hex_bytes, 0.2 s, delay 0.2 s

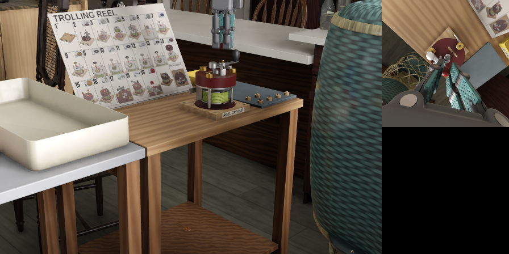R 90 273 1519, -1 100 2, 29 -2 96, 17. Camera 473, 0 33 95, 100 -1 0

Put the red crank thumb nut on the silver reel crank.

7F67F8835800800800EB3
